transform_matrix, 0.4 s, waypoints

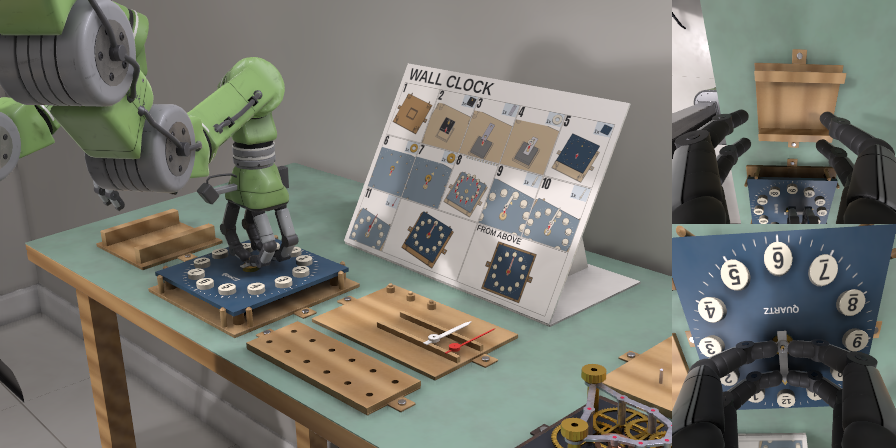R 466 47 31, -3 0 -100, 2 100 0, 9, tips 19 -13 129, 18 12 129, -18 10 131, -18 -10 131. L 425 305 94, 0 0 -100, 100 0 0, 80, tips 18 48 147, 18 -48 147, -18 -48 146, -18 48 146. Base. Camera -297 -1075 588, 59 73 -35, 76 -64 -6
right matrix: -0.999 0.024 -0.035 0.466 0.024 1.000 0.003 0.047 0.035 0.003 -0.999 0.031; gripper: 0.009; thumb: 0.019 -0.013 0.129; index: 0.018 0.012 0.129; middle: -0.018 0.010 0.131; ring: -0.018 -0.010 0.131
left matrix: -0.004 1.000 -0.001 0.425 1.000 0.004 0.001 0.305 0.001 -0.001 -1.000 0.094; gripper: 0.080; thumb: 0.018 0.048 0.147; index: 0.018 -0.048 0.147; middle: -0.018 -0.048 0.146; ring: -0.018 0.048 0.146
base: 0.000 0.000 0.000

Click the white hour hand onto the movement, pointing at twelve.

right matrix: -0.999 0.025 -0.048 0.466 0.025 1.000 -0.003 0.047 0.048 -0.004 -0.999 0.029; gripper: 0.013; thumb: 0.019 -0.016 0.129; index: 0.018 0.014 0.129; middle: -0.018 0.013 0.131; ring: -0.018 -0.012 0.131
left matrix: 0.003 1.000 0.004 0.426 1.000 -0.003 0.003 0.305 0.003 0.004 -1.000 0.093; middle: -0.018 -0.048 0.147
base: 0.001 -0.001 0.001
